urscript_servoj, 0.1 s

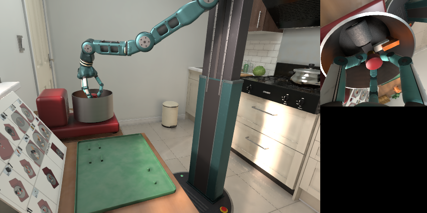R joints 33 48 43 -14 -71 -143, 533 -296 183, -10 26 -96, -36 89 28, 37, tips 0 -27 152, 23 14 152, -23 13 152. Torso joints 798. Base. Camera 824 664 445, -58 -75 -31, -80 60 4
servoj([0.5778, 0.8306, 0.7500, -0.2402, -1.2423, -2.4936])
rq_move(190)
set_thumb([0.000, -0.027, 0.152])
set_index([0.023, 0.014, 0.152])
set_middle([-0.023, 0.013, 0.152])
set_torso([0.798])
set_base([0.000, 0.000, 0.0000])

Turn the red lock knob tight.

servoj([0.5746, 0.8460, 0.7205, -0.3671, -1.3819, -2.0238])
rq_move(216)
set_thumb([0.000, -0.015, 0.148])
set_index([0.008, 0.006, 0.146])
set_middle([-0.007, 0.003, 0.145])
set_base([0.000, 0.000, -0.0002])
